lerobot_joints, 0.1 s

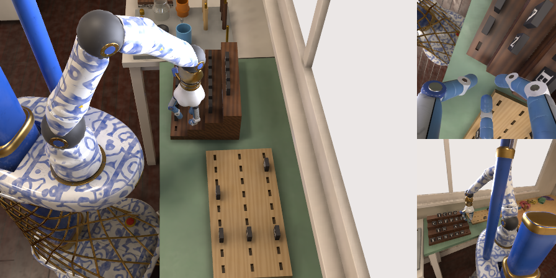R joints -17 21 35 122 -13 44 40, 298 270 130, -7 -1 -100, 94 33 -7, 29, tips 0 -23 147, 19 11 147, -19 11 146. Torso joints 518. Base. Camera 638 -535 1218, -19 55 -81, 94 33 1
{"j1.pos": -16.6, "j2.pos": 21.5, "j3.pos": 34.6, "j4.pos": 122.3, "j5.pos": -13.1, "j6.pos": 43.6, "j7.pos": 39.9, "grip.pos": 21, "thumb_x.pos": 0.0, "thumb_y.pos": -23.5, "thumb_z.pos": 146.9, "index_x.pos": 19.3, "index_y.pos": 11.3, "index_z.pos": 146.5, "middle_x.pos": -19.3, "middle_y.pos": 11.2, "middle_z.pos": 146.4, "t1.pos": 518.4, "forward.pos": 0.0, "left.pos": 0.0, "turn_left.pos": 0.0}

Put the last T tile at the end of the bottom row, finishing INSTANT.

{"j1.pos": -9.9, "j2.pos": 21.3, "j3.pos": 32.7, "j4.pos": 121.6, "j5.pos": -13.8, "j6.pos": 44.0, "j7.pos": 31.6, "grip.pos": 21, "thumb_x.pos": 0.0, "thumb_y.pos": -24.0, "thumb_z.pos": 147.0, "index_x.pos": 19.2, "index_y.pos": 11.4, "index_z.pos": 146.6, "middle_x.pos": -19.2, "middle_y.pos": 11.3, "middle_z.pos": 146.8, "t1.pos": 518.4, "forward.pos": 0.0, "left.pos": 0.0, "turn_left.pos": 0.0}
